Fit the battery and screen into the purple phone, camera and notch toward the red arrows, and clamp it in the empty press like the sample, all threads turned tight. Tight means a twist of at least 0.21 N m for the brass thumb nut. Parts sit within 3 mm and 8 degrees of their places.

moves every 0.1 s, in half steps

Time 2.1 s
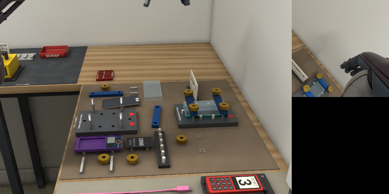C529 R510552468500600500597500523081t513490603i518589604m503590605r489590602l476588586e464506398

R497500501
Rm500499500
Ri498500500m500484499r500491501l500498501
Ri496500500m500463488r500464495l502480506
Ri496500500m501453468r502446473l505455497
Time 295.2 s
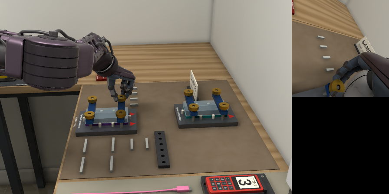C529 R478619466500600500576500565018t512525604i521553605m506557605r492534548l482534543e457557384

R500500500500606500500e525508560
R501500498501592498500e526482567
R499498497499556497500
R499498497
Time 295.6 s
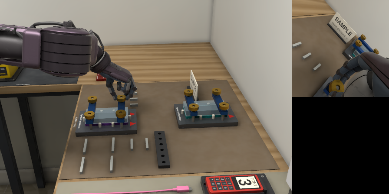C529 R478619466500600501598500520018t513524604i521553605m506556605r492534548l482534543e461557395

hold
hold
Rt502519494i498490497m499490497r500501500
Rt500503499i500498499m500498499r500501500
Rt500498500i500502500m500502500r500499500
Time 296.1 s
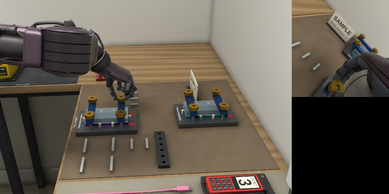C529 R478619466500600500598500519019t514523604i521554606m506556605r492535548l482534543e461557396

Rt500497500i500504500m500504500r500499500
Rt499493500i500508500m500508500r500499501l500500501
Rt499492500i499509500m500508500r500500503l500500502
Rt499495500m499503500l500499502
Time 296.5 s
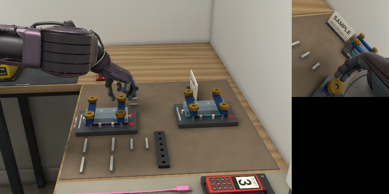C529 R478619466500600500598500519036t513516604i521563606m506565605r492534550l481534545e461557396

Ri499502500r500500505l501498503
R497500501500484500500l501498503e497488492
R497500501500450500500t500501500r500500504
R497498501500416500500r500500502
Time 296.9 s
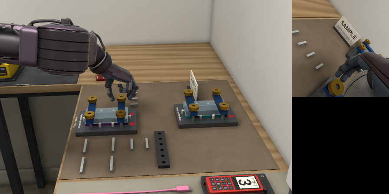C529 R478619466500600500593500538036t513515604i520564606m505564605r492534554l482532548e460555393

R498498499500398500500l500500501
R498498499500396500500l500500501
R497498501500404500500
R497498501502412501500l500500501e495456496
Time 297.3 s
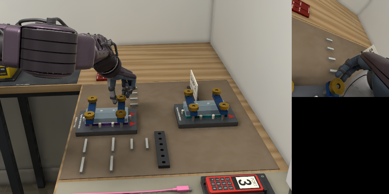C529 R478619466500600499556501583035t513516604i520564606m505563605r492534555l482532549e457552384

R500498500502422501500
R502498501501428498500l500501501e502494505
R501498503501430498500e503540499
R497500501500420500500
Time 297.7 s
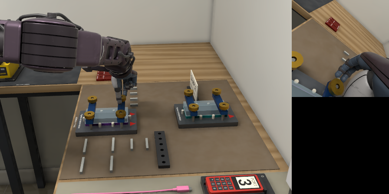C529 R478619466500600499504501600035t513516604i520564606m505563605r492534555l482533550e457550385

R496498500502406501500
R495500502502396501500
R496498503502394501500
R496498503502420501500
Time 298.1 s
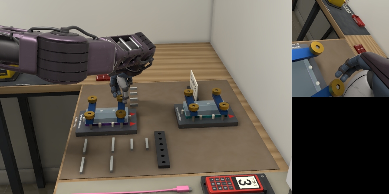C529 R478619466500600500450500586035t513516604i520564606m505563605r492534555l482533550e460558392

R496498503500456500500
hold
Rt499502500i500496500m500497500
Rt499505500i500494500m500495500
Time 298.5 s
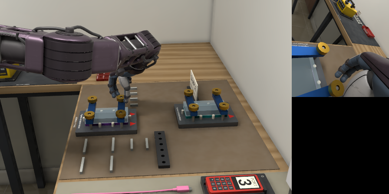C529 R478619466499600500434500575033t513517604i520562606m505562605r492534555l482533550e461560397

Ri500494500m500495500
Rt500504500i500494500m500495500
Rt500504500i500494500m500495500
Rt500504500i500493500m500495500
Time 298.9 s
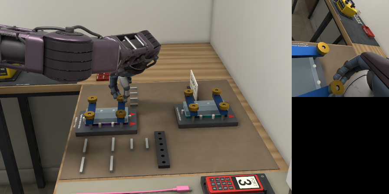C529 R478619466500600500434500575023t512521605i520555606m505557606r492534555l482533550e461560397

Rt501507498i499495498m500496498
R498500499t502519494i498490496m500491496r500500498l500500498
Rt504530488i497485494m499486493l501500498
R498498499500516500500t504530487i498484494m499485493r500500497
R498498499500538500500t504530487i498483494m499484493l501500498e491488467
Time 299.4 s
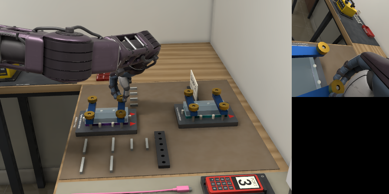C529 R478619466500600500436500577019t512523604i520554605m504556605r492534553l482533548e461560396

R497498501501556498500r500500498
R497498501501560498500r500500498l500500498
R497498501500544500500r500500498l500500498
R497498501500522500500
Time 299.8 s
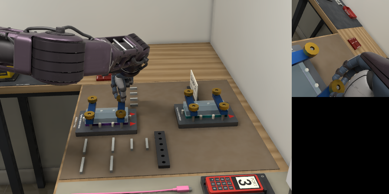C529 R478619466500600500466500594018t511524604i522553605m504556605r492534551l482533546e459557389

R497498501500506500500r500500498l500500498
hold
hold
Rt506529487r500501499l500501499
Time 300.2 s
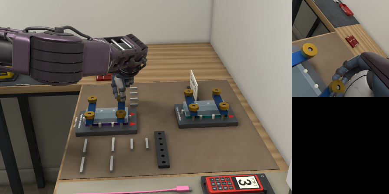C529 R478619466500600500469500595018t511524604i522553605m504556605r492533549l482533544e458557388

hold
R499498502500516500500
R499498502498538499500
R497498501498556499500i496484493r499501499l500501499
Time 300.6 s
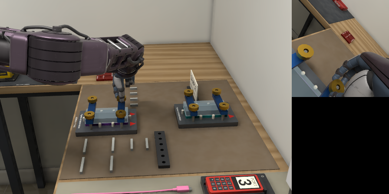C529 R478619466500600500483500599018t512524604i522553605m504556605r492534548l482534544e458556387

R497498501500560500500e491466482
R497498501502546501500
hold
hold
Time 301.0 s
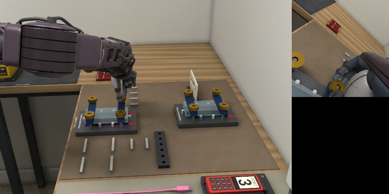C529 R478619466500600500508500600018t512524604i522553605m504556605r491535547l482535543e457551385

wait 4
R498496499
hold
hold
R498498499498524499500
R498498499498546499500i495483493m501484493r500501500
